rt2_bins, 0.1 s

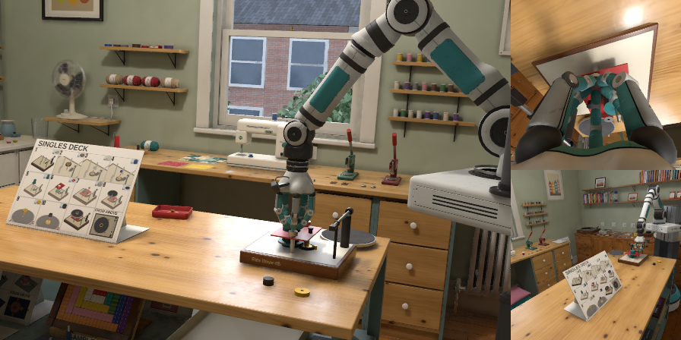R 520 214 123, 0 0 -100, 75 -67 0, 14, tips 0 -14 146, 15 -5 146, 9 13 147, -8 12 146, -14 -4 147. Base. Camera -572 1287 538, 75 -64 -17, -64 -77 5

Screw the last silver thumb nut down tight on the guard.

0 128 128 128 128 128 168 233 128 128 128 128 128 128 128 128 128 128 128 128 128 128 128 128 128 128
